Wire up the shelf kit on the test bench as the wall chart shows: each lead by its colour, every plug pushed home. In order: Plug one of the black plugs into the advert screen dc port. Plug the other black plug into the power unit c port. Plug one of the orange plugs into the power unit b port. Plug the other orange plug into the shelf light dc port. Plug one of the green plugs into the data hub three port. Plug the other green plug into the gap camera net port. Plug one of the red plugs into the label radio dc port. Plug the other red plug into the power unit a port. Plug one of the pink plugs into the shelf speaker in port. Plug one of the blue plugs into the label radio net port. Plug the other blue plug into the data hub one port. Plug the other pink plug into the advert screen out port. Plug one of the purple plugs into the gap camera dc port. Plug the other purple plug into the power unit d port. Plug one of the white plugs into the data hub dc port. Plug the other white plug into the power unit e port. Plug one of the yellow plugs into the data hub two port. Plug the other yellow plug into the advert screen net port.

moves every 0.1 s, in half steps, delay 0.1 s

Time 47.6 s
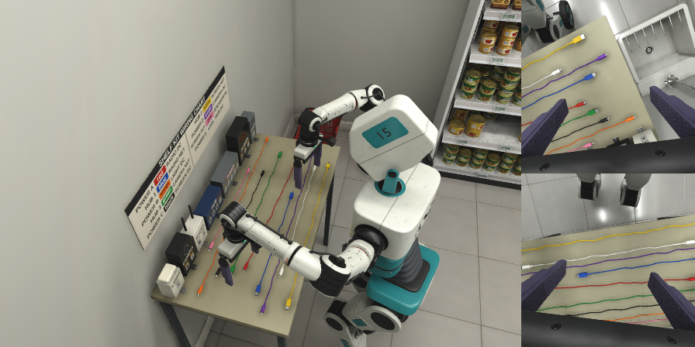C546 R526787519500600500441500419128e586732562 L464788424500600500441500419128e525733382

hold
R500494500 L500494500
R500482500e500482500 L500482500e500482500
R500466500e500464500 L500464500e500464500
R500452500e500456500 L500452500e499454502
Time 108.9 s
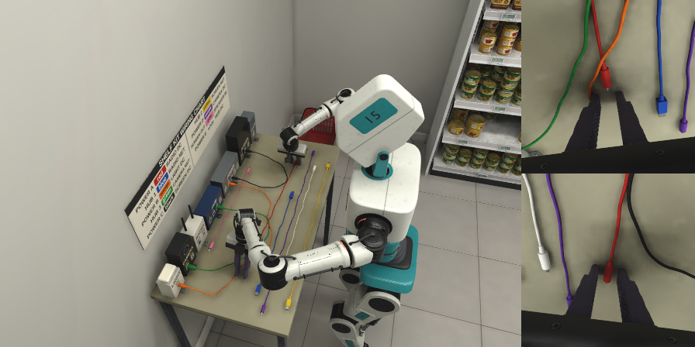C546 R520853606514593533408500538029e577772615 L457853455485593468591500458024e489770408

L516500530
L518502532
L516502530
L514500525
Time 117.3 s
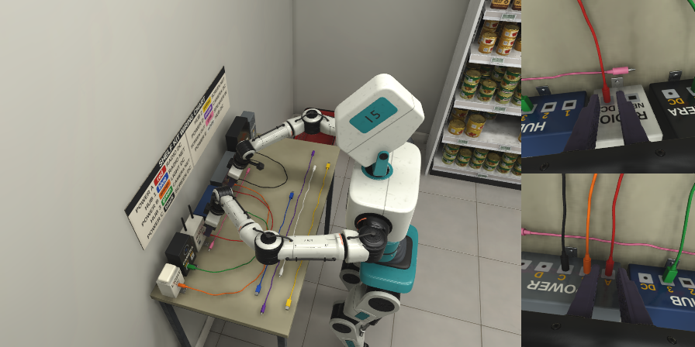C546 R445836559466593513461499408027e536768581 L425834497465593509476500403027e487764426

R522464517498532501500 L534466462500464500500
R519474522497534503500 L539484453498462499500
R519482528497536503500 L542496448498462499500
R520492533499536504500 L544500448500462500500
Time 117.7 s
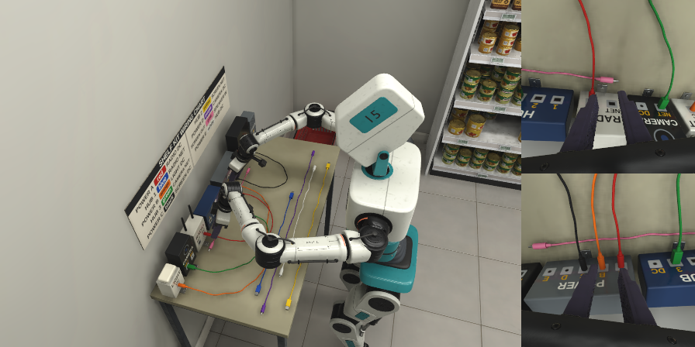C546 R449830564468593520439496421032e538765584 L434830487464593499503500400032e487761419

R519498535499534504500 L542500448501462498500e505490468
R521500537499534504500 L543502446499462498500e506488471
R520502539499536504500 L545500446498462499500e506492473
R518502538499536504500 L544500448500462500500e506496471
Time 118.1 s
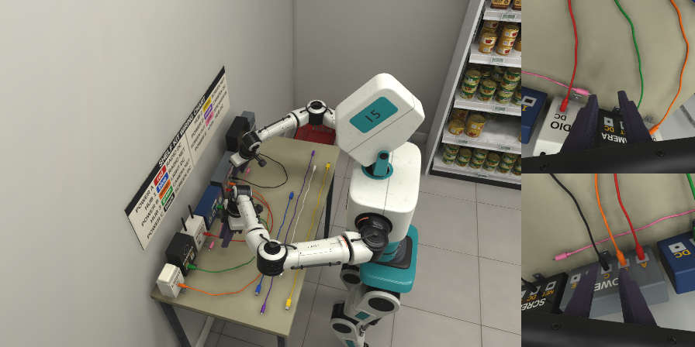C546 R453830572471592527421493439032e540764587 L443830475465593488531500405032e489759412

R518500538499536504500 L544500448501462498500e508494473
R518500538499534504500 L545502446499462498500
R516500538501534502500e505494504 L545500446498462499500
R516498538501536504500 L545500446500462500500
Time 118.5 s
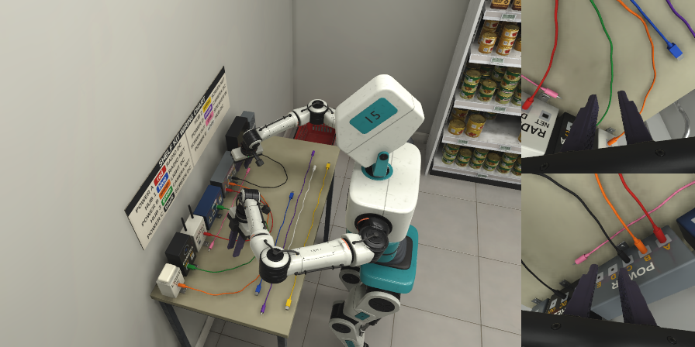C546 R457830580476591534408490463032e541764589 L453830464470593479557500418032e490758405

R517500536501536504500 L545502446501464498500
R516502538501534502500 L544502448499464498500
R514502537501534502500 L542500448498462499500
R515508535501536504500 L542504448500462500500
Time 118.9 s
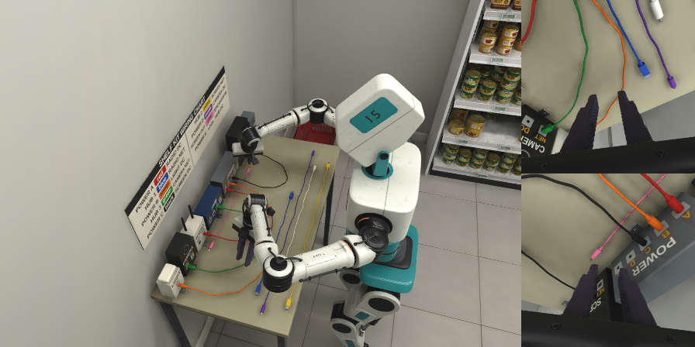C546 R460830589484590540401487488032e541764589 L462830452477593472577500437032e493759398

R516516532503536505500 L542510450500462500500
R513524529503534503500 L537524457499462498500
R510526524503530503500 L531534463499466498500
R505520518501522502500 L520530473500476500500
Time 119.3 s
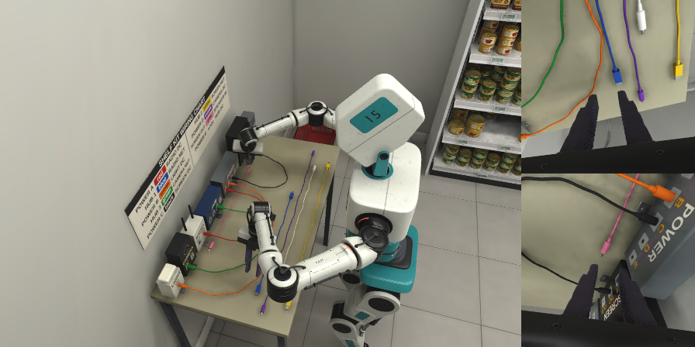C546 R463834595492589544402484514032e540767587 L471835443486593467592500460032e495762392

R501512511501514502500 L513518485500484500500
R500504506 L506508493
R499502502500502500500
hold
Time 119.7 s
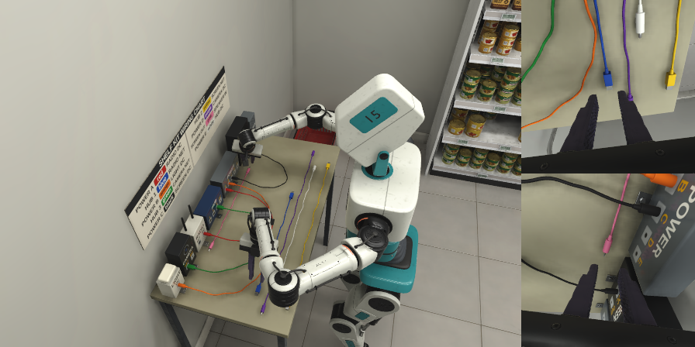C546 R464836597494589545403483520032e540769586 L472837440488593466594500467032e496763391

hold
R494536498500498500489e496512491 L501534498e499504502
R490566497498496499500e493524488 L502564494500498500500
R492562498 L500560494
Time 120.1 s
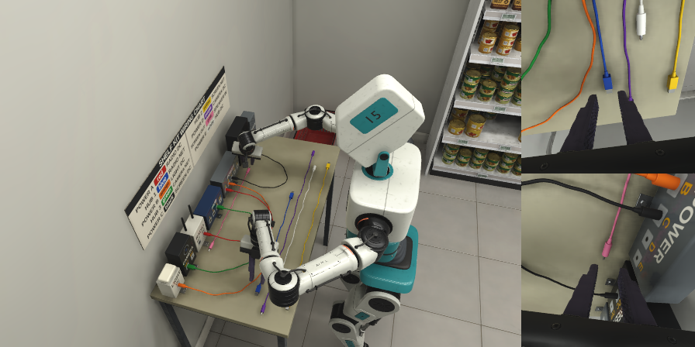C546 R463843596494589544403484519032e538771585 L473844440489593465595500468032e495764392

R496540499500498500500 L501538498
R501530498 L502528499
R500524500 L500524500
R499520502 L500522500
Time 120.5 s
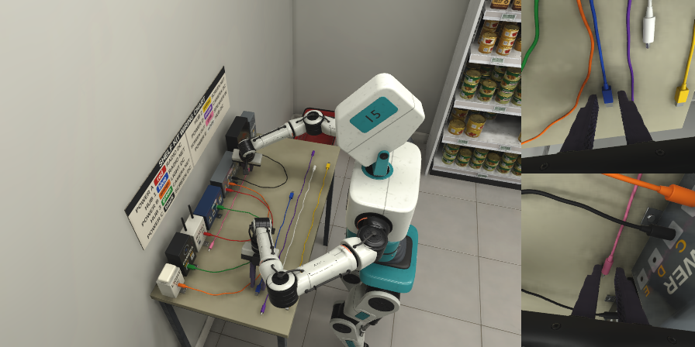C546 R462851596494589544403484518021e538775583 L473851439489593465595500468032e495767392

R499516502 L500516500
R500508500 L500508500
hold
hold
